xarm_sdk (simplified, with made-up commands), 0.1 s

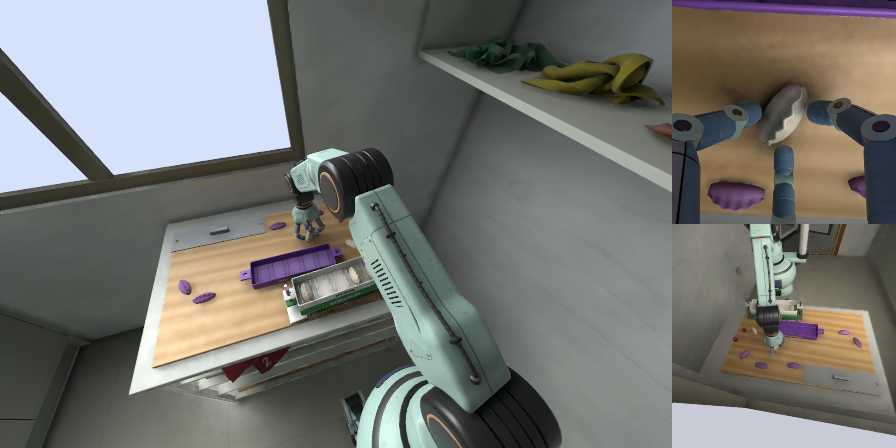R 607 105 855, -1 -2 -100, 50 87 -2, 42, tips 0 -29 146, 25 15 146, -25 14 147. Base. Camera 44 185 1551, 62 -21 -76, -32 -95 0
arm.set_servo_cartesian([606.5, 105.0, 854.6, -178.6, -0.2, 150.2])
arm.set_gripper_position(250)
arm.move_thumb(0.0, -28.9, 146.3)
arm.move_index(25.0, 14.8, 146.3)
arm.move_middle(-24.9, 14.2, 146.7)
base.move(0.0, 0.0, 0.0)

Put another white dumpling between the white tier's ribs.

arm.set_servo_cartesian([605.6, 105.4, 848.6, -178.7, -0.1, 150.2])
arm.move_index(25.1, 14.9, 146.3)
arm.move_middle(-25.0, 14.2, 146.7)
base.move(0.0, 0.1, 0.0)
